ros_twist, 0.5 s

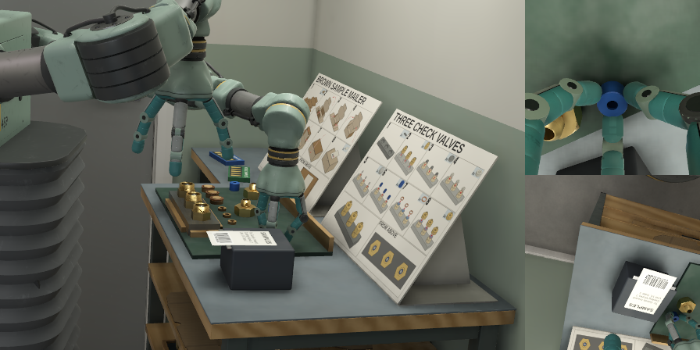R 403 -136 256, 0 0 -100, 0 100 0, 142, tips 0 -82 147, 71 41 147, -71 41 147. L 575 171 30, 0 0 -100, 97 25 0, 20, tips 0 18 146, 16 -9 146, -15 -8 146. Base. Camera 502 -1451 572, 2 97 -25, 100 0 7

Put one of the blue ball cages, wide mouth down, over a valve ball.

right_twist: {linear: {x: 0.000, y: 0.000, z: 0.000}, angular: {x: 0.00, y: 0.00, z: 0.00}}
right_gripper: {position: 0.142}
right_thumb: {thumb_x: 0.000, thumb_y: 0.000, thumb_z: 0.000}
right_index: {index_x: 0.000, index_y: 0.000, index_z: 0.000}
right_middle: {middle_x: 0.000, middle_y: 0.000, middle_z: 0.000}
left_twist: {linear: {x: -0.004, y: 0.006, z: 0.029}, angular: {x: 0.00, y: 0.00, z: 0.00}}
left_gripper: {position: 0.004}
left_thumb: {thumb_x: 0.000, thumb_y: -0.005, thumb_z: -0.001}
left_index: {index_x: -0.004, index_y: 0.003, index_z: -0.002}
left_middle: {middle_x: 0.005, middle_y: 0.003, middle_z: -0.001}
cmd_vel: {linear: {x: 0.000, y: 0.000}, angular: {z: 0.000}}
